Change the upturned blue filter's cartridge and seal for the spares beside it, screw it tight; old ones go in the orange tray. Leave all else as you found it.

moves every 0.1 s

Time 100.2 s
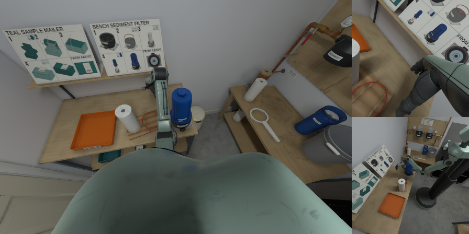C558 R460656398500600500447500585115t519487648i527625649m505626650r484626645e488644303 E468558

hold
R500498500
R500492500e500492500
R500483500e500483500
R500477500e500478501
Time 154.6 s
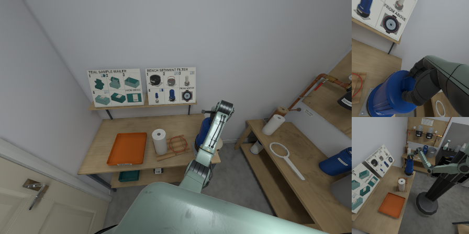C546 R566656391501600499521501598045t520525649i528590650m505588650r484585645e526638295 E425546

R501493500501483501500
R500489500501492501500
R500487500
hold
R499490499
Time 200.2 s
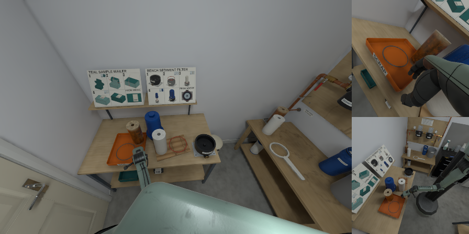C546 R431728352499600501456499590060t520519649i530600650m508597650r487549580e482667249 E425546

R544498483499504499500t500508500i500489500m500489500
R543498484499504499500t500508500i500489500m500489500
R544498486499504499500t500508500i500489500m500490500
R545498488500505499500t500508500i500489500m500495500
R545497491500506499500t500503500i500495500m500495500
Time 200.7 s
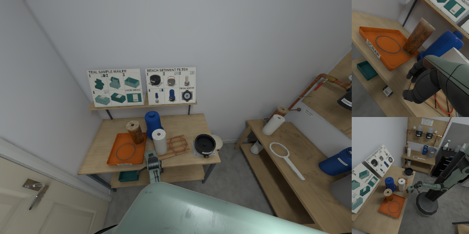C546 R455726344499600500464499593032t520531649i530582650m508583650r487549580e489668234 E425546

R545495495500506499500t500503500i500495500m500496500
R546494500499506499500t500503499i500497499m500498499
R546494505499506499500t501516496i499491498m500493498r500500497
R544495511500506499500t500500499i500499500m501500500r500499500
R543496516500506499500t501508498i500496499m500496499r500500499
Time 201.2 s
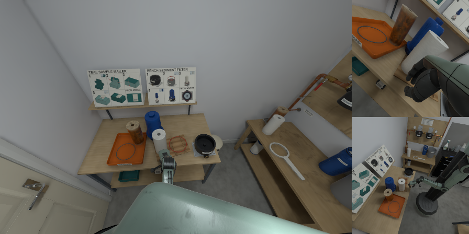C546 R480723346499600500475499597019t520539647i530576649m508577649r487548579e490668231 E425546

R541498522500505499500t499493502i501503501m500503501r500500502
R537501527500505499500
R533504532500504499500
R530506535500504499500
R527509537500503499500
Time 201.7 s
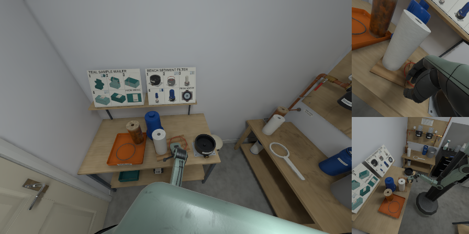C546 R499725363499600500482500598025t519534648i531578650m508579649r487548580e493667247 E425546

R524511537500502499500
R522515536501503499500
R519518533
R513519524
R506517514501501500500
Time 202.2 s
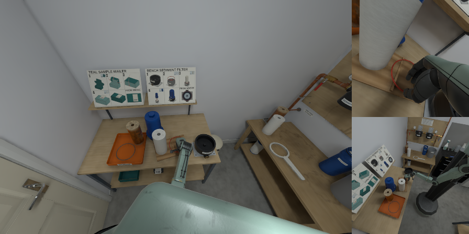C546 R509734379500600499485501599025t519534648i531578650m508579649r487548580e498662267 E425546

R502511505
R500504501
hold
hold
hold
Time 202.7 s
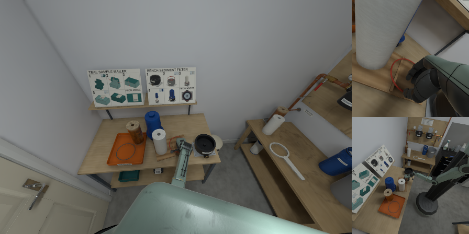C546 R509736381500600500486500599025t519534648i531578650m508579649r487548580e499661269 E425546

R500507500t500502500i500499500m500499500
R499514499t500503500
R499518498t501510498i499495499m500496499r500500498
R499518498t501500500i500499500m500498500r500500499
R499517498t500498500r500500501
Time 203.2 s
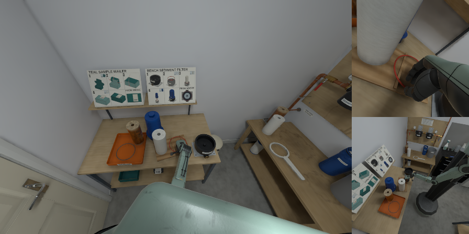C546 R509744380500600500486500599018t520539648i530575650m508576649r487548579e499660271 E425546

R500515499r500500501
R500509499
hold
hold
Ri500499500m500499500
Rt500504500i500496500m500496500
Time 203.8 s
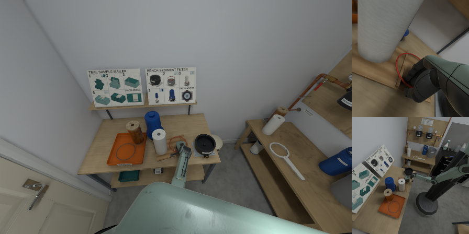C546 R509748380500600500486500599021t520536648i531576650m508576649r487548580e499660272 E425546

Ri500495500
Ri500495500m500496500
Rt500503500i500495500m500496500
Ri500495500m500496500
Rt500503500i500495500m500496500
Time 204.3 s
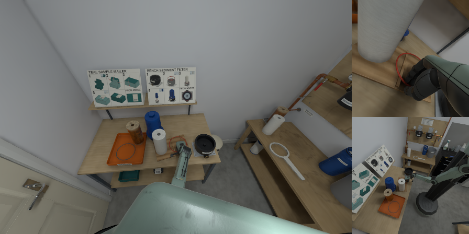C546 R509748380500600500486500599009t520541648i531569650m508570650r487548580e499660272 E425546

Rt500503500i500495500m500496500
Rt500503500i500495500m500496500
Rt500499500i500499499m500496500
Ri500498499m500498500
Rt501509497i499495498m500497498r500500498
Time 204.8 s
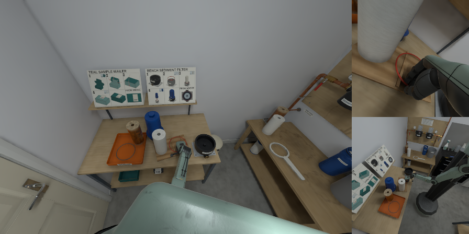C546 R509748380500600500486500599004t520541649i531565650m508565650r487548580e499660272 E425546

Rt502520494i498491497m500494496r500500496
Rt503526491i497488496m499491495
R500499500t502524491i497488495r500500496
R500496500i497487495m499490495r500500497
R500493500r500500497
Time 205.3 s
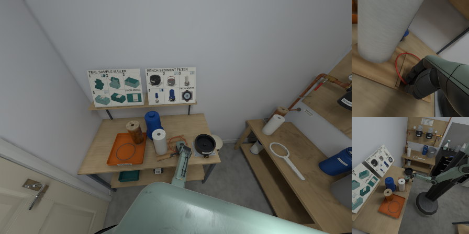C546 R509747380500600500486500599000t520545648i531563650m508565649r487549574e499660272 E425546

R500491500r500501497
R500489500
R500484500t503523491r500501497
R500479500
R500480500r500501497
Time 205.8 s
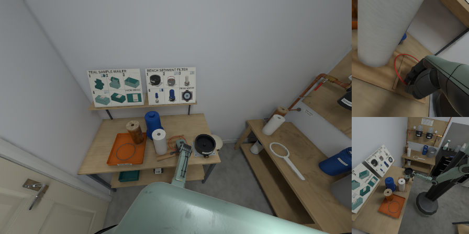C546 R509739380500600501486499599000t520545648i532563650m508565649r487550570e499661269 E425546

R500484500
R500491500
R500497500r500501499
hold
hold
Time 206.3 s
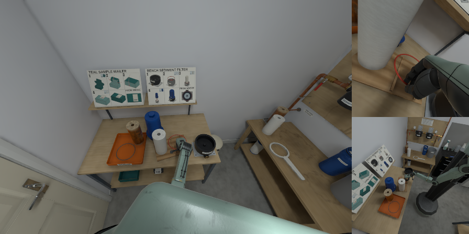C546 R509735380500600500486500599000t520545648i532563650m508565649r487551567e498662268 E425546

R501489500500501500500
R504478499500502500500
R511469498500503500500
R519463497499505500500
R528463496499507500500
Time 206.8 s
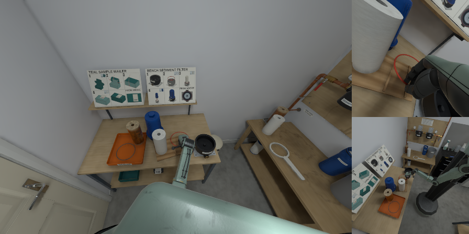C546 R515720379500600500492500600000t520545648i532563650m508565649r487551567e499662266 E425546

R536467494500509500500
R543473493500510500500
R546478493499510500500
R547482492499510500500
R549485492499510500500
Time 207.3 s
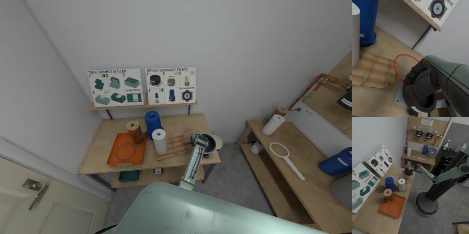C546 R539707375499600500511500599000t520545648i532563650m508565649r487551567e505661266 E425546

R550492492500510499500
R549500492500510499500
R542510493500508500500
R533518495500506499500
R519522497500504499500t504523491
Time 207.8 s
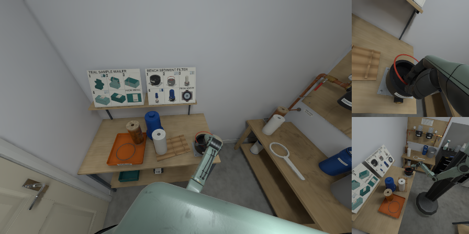C546 R561711371499600500526500597000t520545648i532563650m508565649r487551567e512659268 E425546

R507522499500502499500
R501520499500501499500
R500517499
R500510500
R500504500
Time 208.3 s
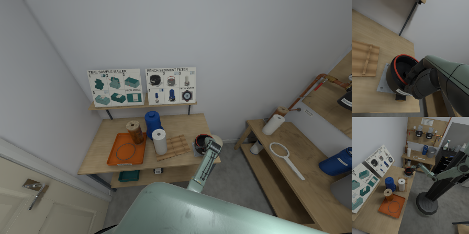C546 R563719371500600500527500596000t520545648i532563650m508565649r487551567e513659268 E425546

hold
hold
hold
R500503499
R500506499
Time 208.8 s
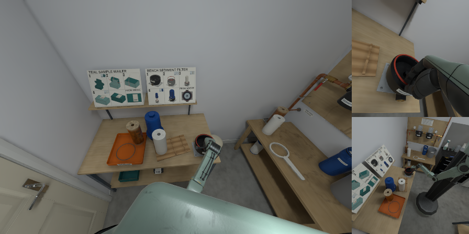C546 R563720371500600500527500596000t520545648i532563650m508565649r487551567e513659268 E425546

R500508500
R500508500
R500505500
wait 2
Rt502512496i498493497m499495497
Rt500499500i500499500m500499500
